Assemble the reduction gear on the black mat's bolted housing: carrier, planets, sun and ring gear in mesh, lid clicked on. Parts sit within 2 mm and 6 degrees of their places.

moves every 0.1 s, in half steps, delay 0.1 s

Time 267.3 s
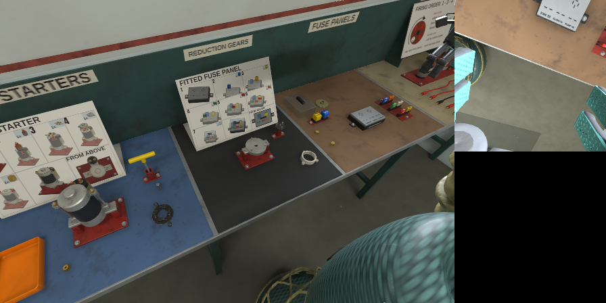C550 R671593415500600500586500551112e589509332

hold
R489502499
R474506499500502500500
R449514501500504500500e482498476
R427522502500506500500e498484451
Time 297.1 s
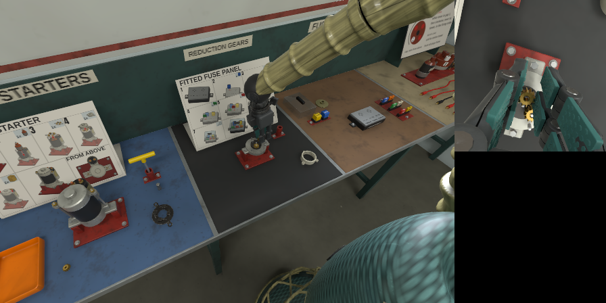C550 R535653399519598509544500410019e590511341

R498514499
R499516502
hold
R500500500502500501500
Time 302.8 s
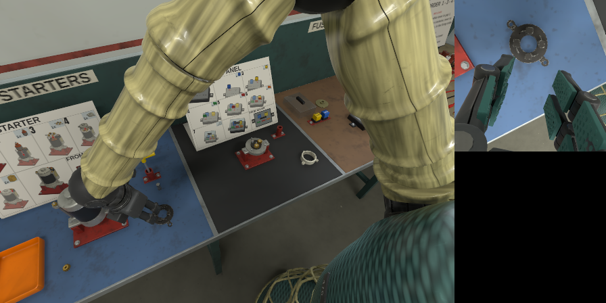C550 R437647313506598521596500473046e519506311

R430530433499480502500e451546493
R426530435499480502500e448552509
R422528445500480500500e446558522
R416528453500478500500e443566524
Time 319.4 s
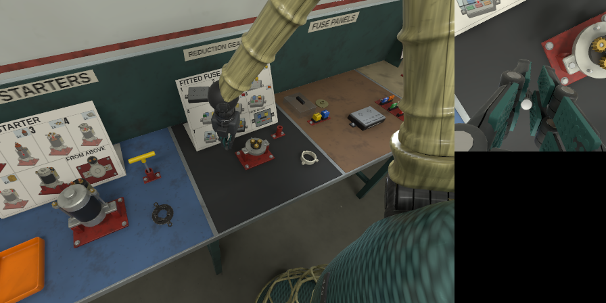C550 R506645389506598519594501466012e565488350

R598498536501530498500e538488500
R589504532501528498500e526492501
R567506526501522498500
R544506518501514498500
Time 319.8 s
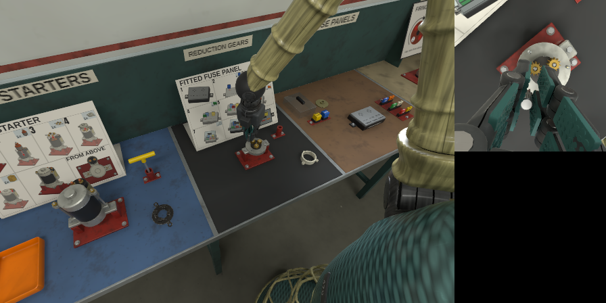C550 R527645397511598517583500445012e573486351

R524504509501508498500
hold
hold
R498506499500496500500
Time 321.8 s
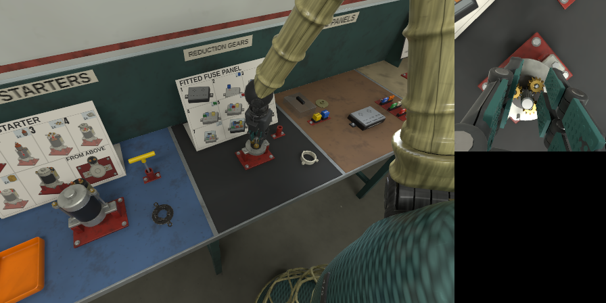C550 R530651399511598518585501447028e566489353

R503460499
R500444500
R500438500
R500444500e558482483
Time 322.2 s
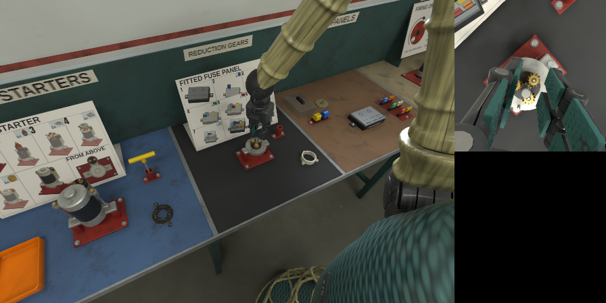C550 R530641399510598518584501446028e577484349

R500462500
R500482500
R498496499
hold
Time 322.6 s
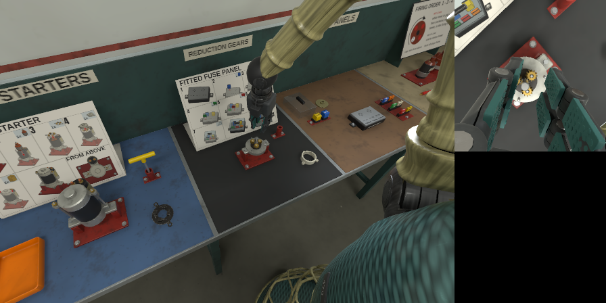C550 R530636399511598518584501446028e583483348

hold
B500500498
B500500489
B500500477
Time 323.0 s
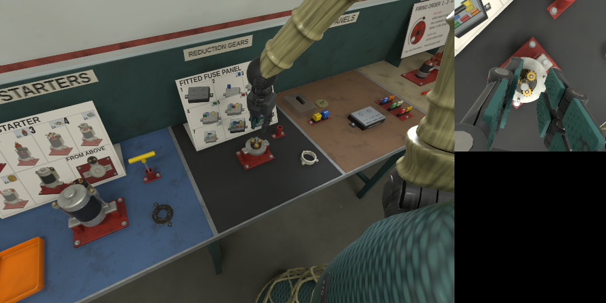C550 R533636400511598518583500445028e584483348

R504500502 B500500465
B500500453
R504498500 B500500444
R503498499 B500500437
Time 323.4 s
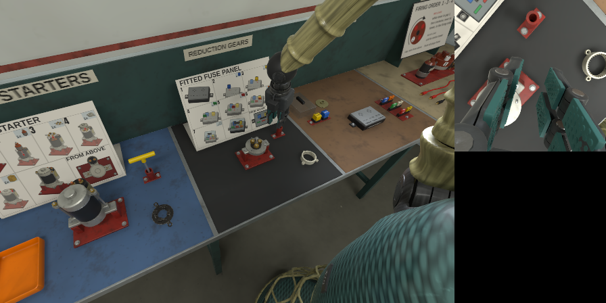C550 R554636407513598516576500435028e598483349

B500500430
B500500426
B500500423
R501500498 B500500424
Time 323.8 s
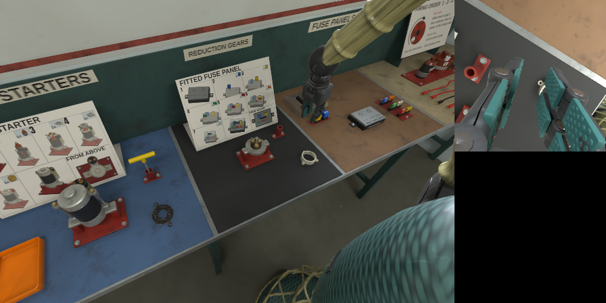C550 R595636413517598512557501418028e620483346

B500500426
B500500430
B500500437
B500500445
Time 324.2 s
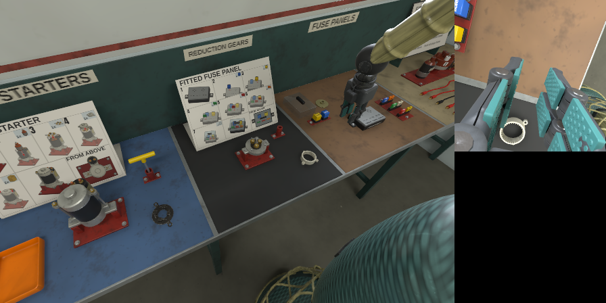C550 R625636410518598509541501409028e641483339

B500500454
R497498501 B500500465
B500500477
R496500500 B500500489
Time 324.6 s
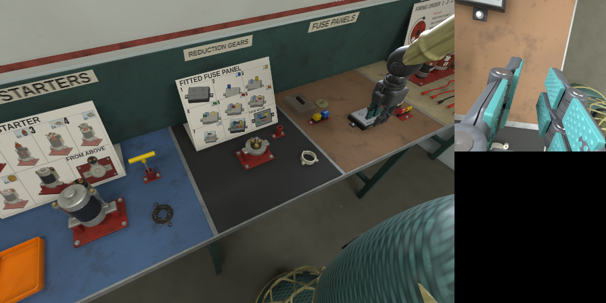C550 R643636406519598507531501405028e650483333

R496500500
hold
hold
hold
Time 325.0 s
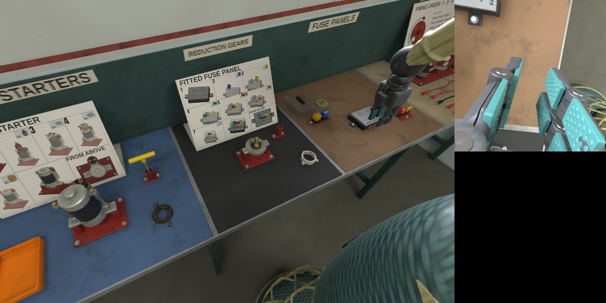C550 R643636406520598507530501405028e650483333

R488504497499494502540
R474510495499488502540
R458518492498480504540
R443524489498474505538
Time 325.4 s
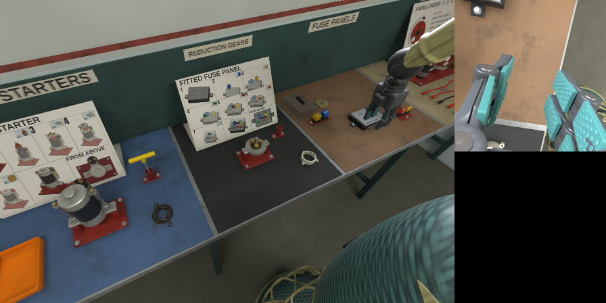C550 R636639405517598508541500409073e650484335

R432530484497468507500e504512526
R428532485497466507500e506514531
R428530485497466507500e504516535
R426532484497464507500e502518538
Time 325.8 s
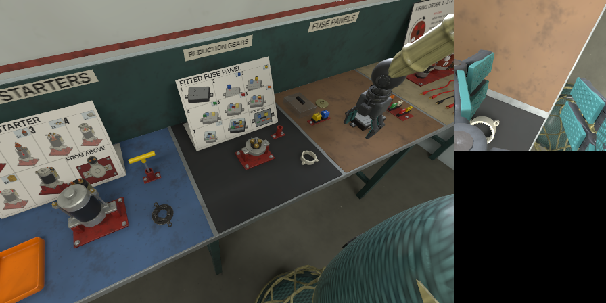C550 R623645401511599508560500420084e649486341

R426534484495464506500e498520543
R428534485495464506500
R427534486494464508500
R426536484492464507500
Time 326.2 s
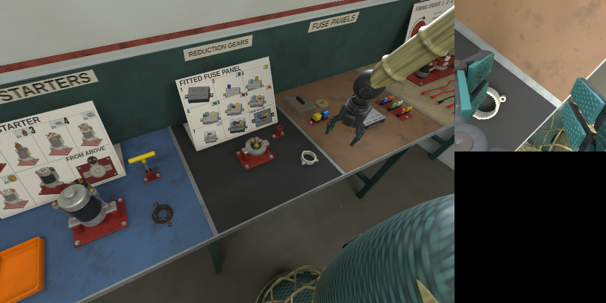C550 R605654397504600506582500442084e646491351

R428538485493464506500e488532556
R427538486493466506500e483534556
R435534488494470504500e484534550
R448528489494474504500e487530543
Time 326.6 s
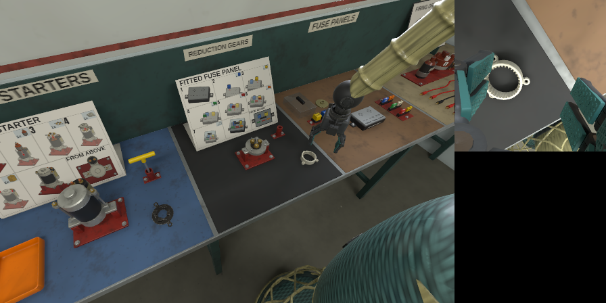C550 R592661394502600502592499461084e640498362

R464518492497482503500e493520530
R478510494499488502500e498512519
R488506497499494502500e502508510
Re503504503
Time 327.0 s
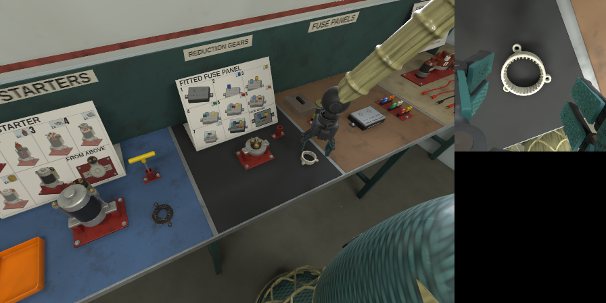C550 R586664392501600500596499471084e639501367

hold
hold
R496514498
R493528497
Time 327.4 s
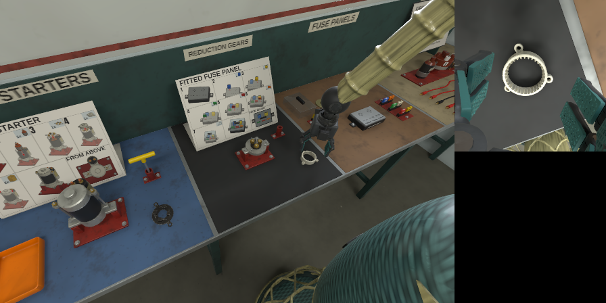C550 R586666392500600500596500471084e637502367

R491538496
R493538497500498500500
R496532498
R498524499
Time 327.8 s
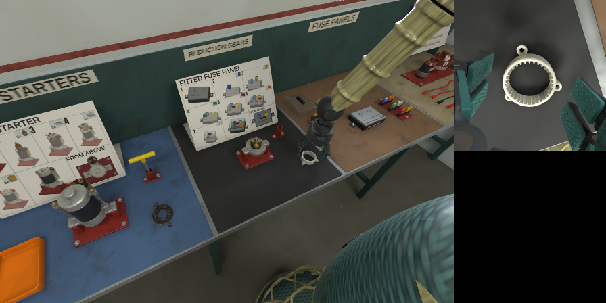C550 R585673392500600500596500472084e628505371

R501512498
R501504498
hold
hold
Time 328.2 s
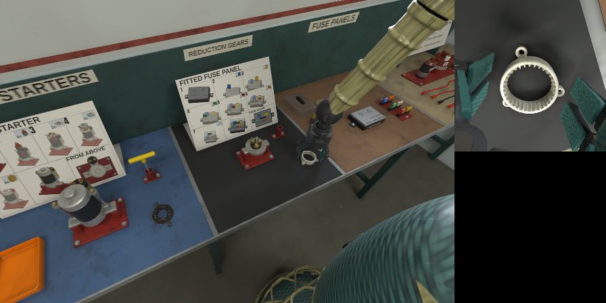C550 R585675392500600500596500472084e626506372

R498500499500500500460
R498500499500500500460
R500500500500500500460
R500500500500500500460
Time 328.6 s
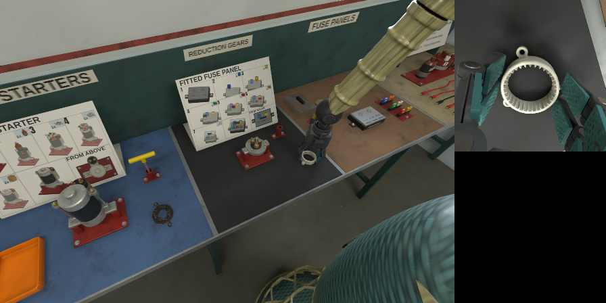C550 R585675392500600500596500472058e627506372

R500498500500500500490
R500484500500500500490
R498468499500500500490
R488448501e547480480
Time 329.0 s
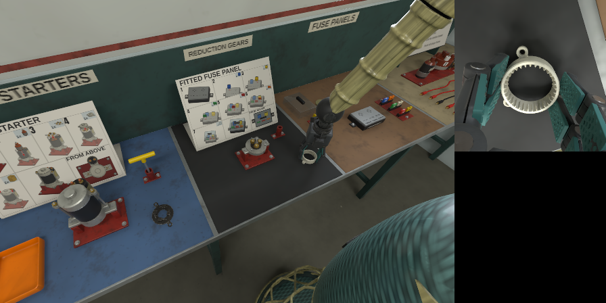C550 R585671392500600500596500472058e630504370

R475434502500496500500e553478476
R461426504500494500500e547478473
R447420506500492500500e540482474
R442416506500492500500e534484478
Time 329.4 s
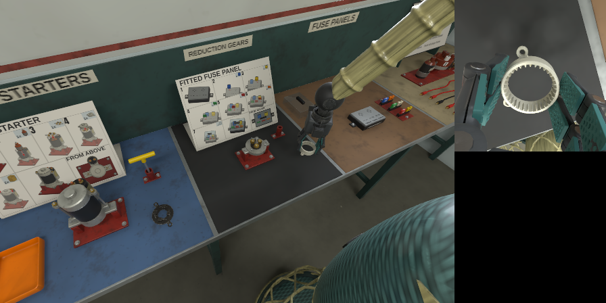C550 R577655392500600501597500476058e640499364

R439414507500492500500
R437418508499492502500
R428428509497492501500
R415458512498492499500e469508510
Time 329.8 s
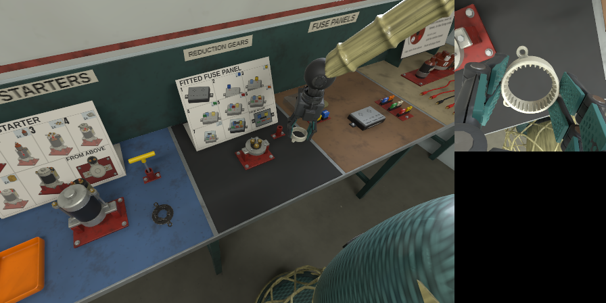C550 R563638393500600500598500481058e642496360

R404490513500490500500e440518525
R399516513500490500500e421524532
R405530511499492502500e416528534
R416534510501494503500e425530529
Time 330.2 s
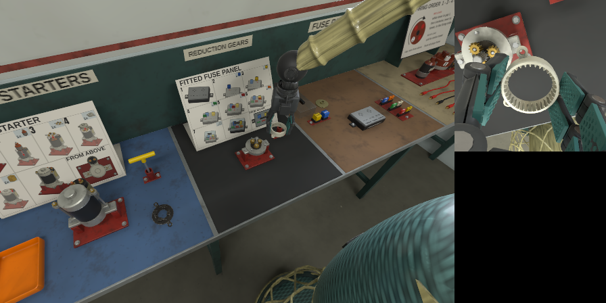C550 R542639395501600499599499488058e626501366

R430530510501494503500e436528524
R451522506e458522516
R471514502502498501500e475514511
R487508500e487506505
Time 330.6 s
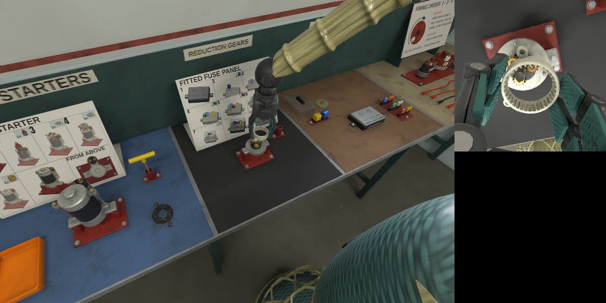C550 R530644397500600500600500491058e616506369

Re496502500
hold
hold
R499514497
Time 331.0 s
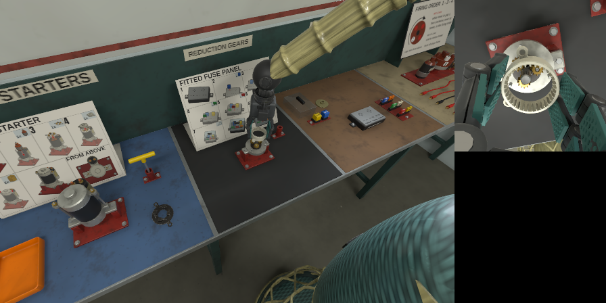C550 R530644397500600500600500491058e615506369

R495530496
R495538498500498500500
R495534498
R497526497
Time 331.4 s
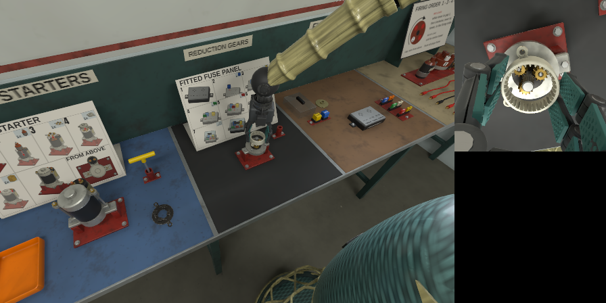C550 R529652396500600500600500492058e611509371

R499520497
R500516500
R500516500
R500516500
